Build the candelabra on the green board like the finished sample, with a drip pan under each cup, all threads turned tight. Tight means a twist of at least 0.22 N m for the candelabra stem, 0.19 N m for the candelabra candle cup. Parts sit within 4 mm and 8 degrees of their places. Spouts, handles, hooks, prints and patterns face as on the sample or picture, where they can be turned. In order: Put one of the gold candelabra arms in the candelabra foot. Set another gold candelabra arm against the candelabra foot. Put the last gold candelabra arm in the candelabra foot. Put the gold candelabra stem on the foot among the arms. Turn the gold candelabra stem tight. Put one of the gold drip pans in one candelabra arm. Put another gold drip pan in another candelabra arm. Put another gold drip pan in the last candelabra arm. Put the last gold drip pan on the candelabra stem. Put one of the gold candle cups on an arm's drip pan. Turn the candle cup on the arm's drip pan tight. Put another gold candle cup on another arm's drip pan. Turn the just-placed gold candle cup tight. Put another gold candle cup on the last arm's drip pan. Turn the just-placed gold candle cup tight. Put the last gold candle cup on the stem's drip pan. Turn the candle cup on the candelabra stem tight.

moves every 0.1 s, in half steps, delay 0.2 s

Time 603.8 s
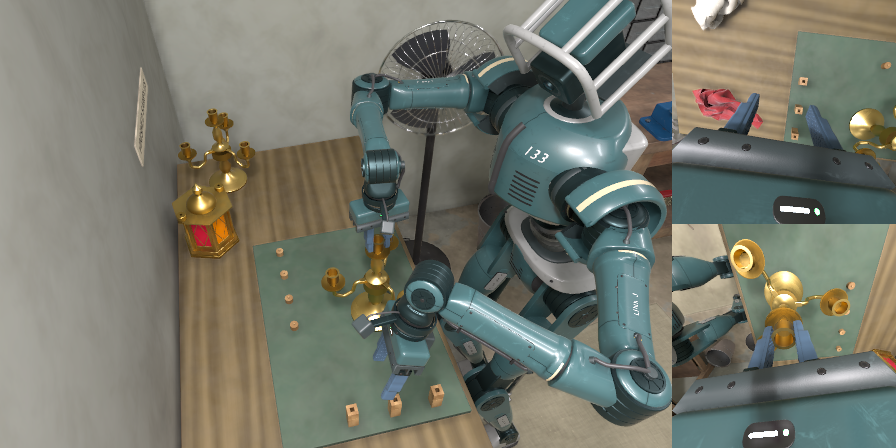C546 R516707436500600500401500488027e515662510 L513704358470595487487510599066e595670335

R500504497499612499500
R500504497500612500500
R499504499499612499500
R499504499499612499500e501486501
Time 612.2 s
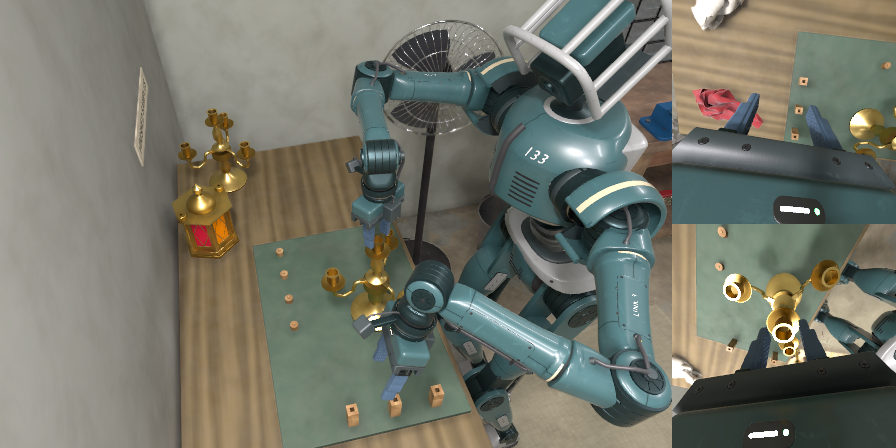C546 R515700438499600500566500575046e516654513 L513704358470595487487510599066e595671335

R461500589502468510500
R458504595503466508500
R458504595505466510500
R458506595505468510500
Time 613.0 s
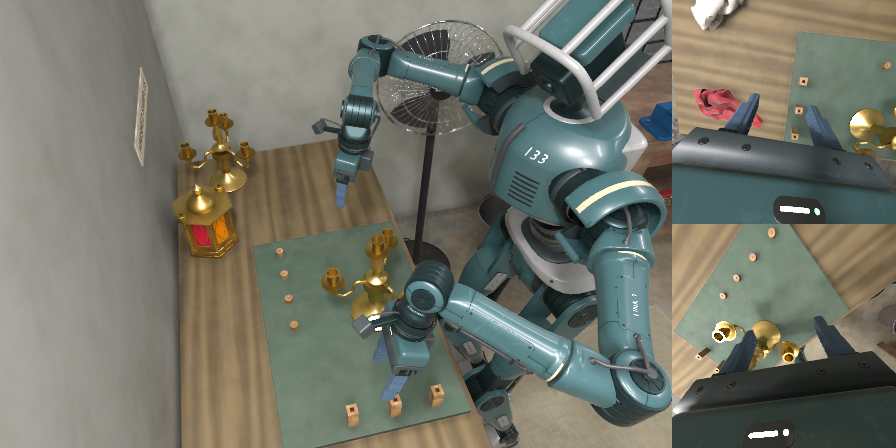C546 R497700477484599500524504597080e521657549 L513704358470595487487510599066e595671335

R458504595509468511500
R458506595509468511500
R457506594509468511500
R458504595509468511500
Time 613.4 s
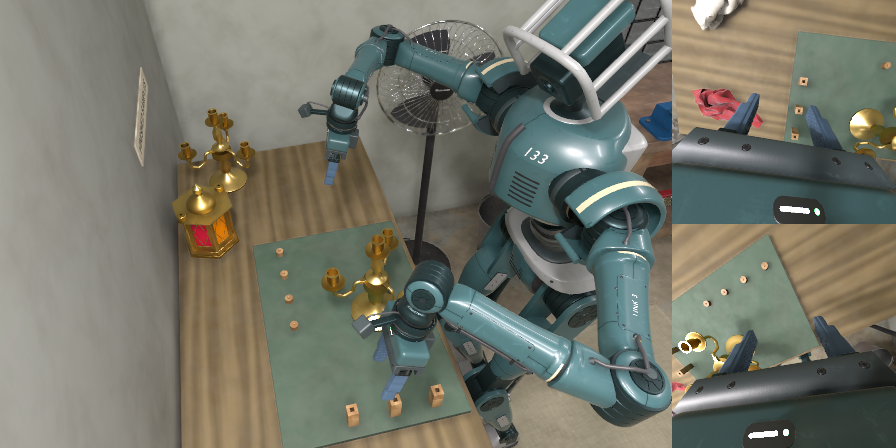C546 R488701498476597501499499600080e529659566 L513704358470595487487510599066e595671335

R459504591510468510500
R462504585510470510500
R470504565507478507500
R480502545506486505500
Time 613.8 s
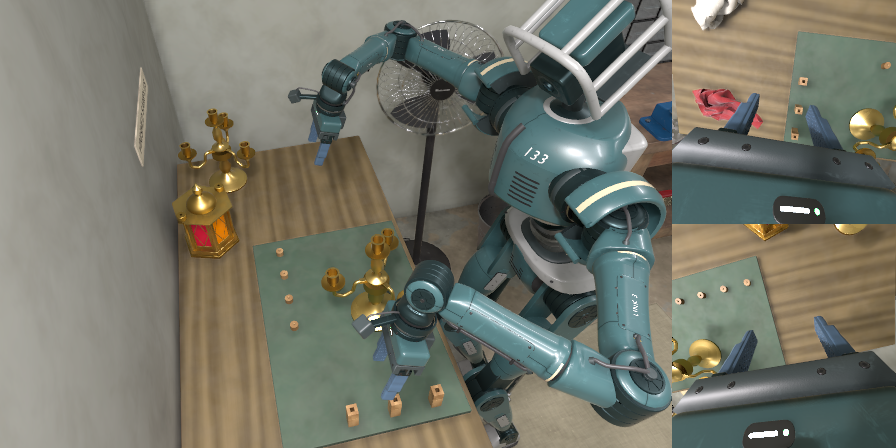C546 R479702517469595501476492597080e539663577 L513704358470595487487510599066e595671335

R491500522503492503500
hold
hold
hold
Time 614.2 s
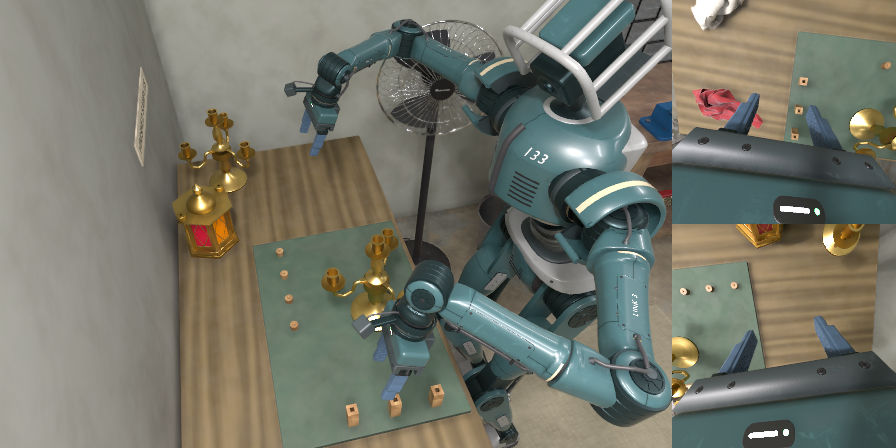C546 R477703523467594500470489595080e542663580 L513704358470595487487510599066e595671335

hold
hold
hold
hold
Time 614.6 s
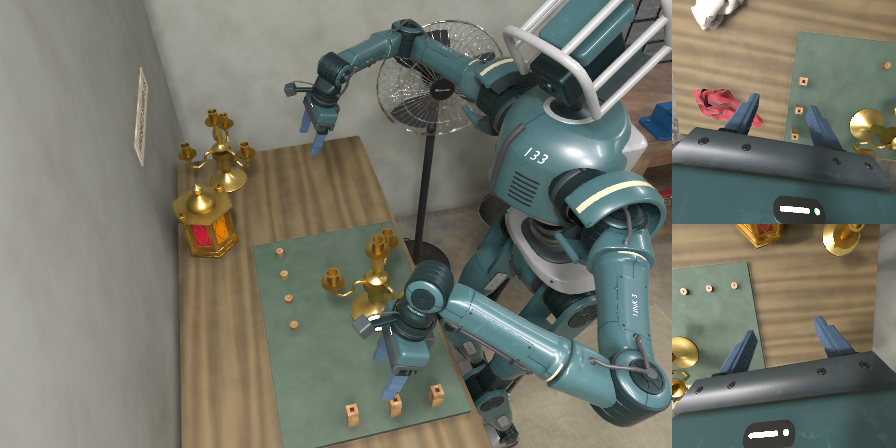C546 R477703523467594500470489595080e542663580 L513704358470595487487510599066e595671335

hold
hold
hold
hold
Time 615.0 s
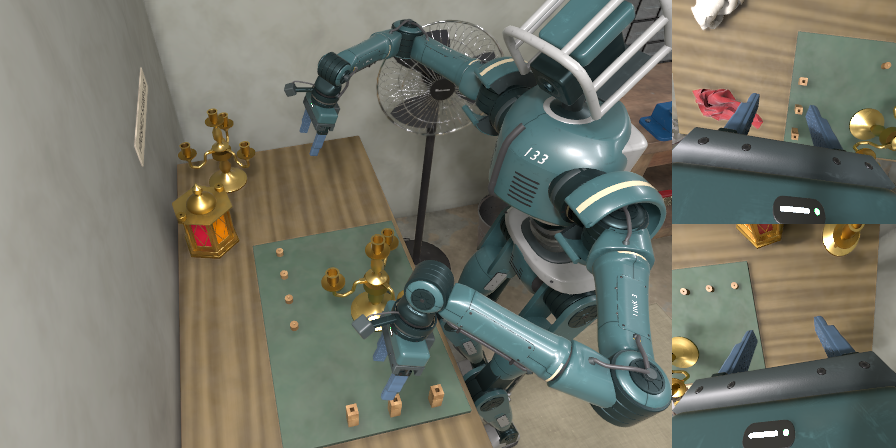C546 R477703523467594500470489595080e542663580 L513704358470595487487510599066e595671335

done
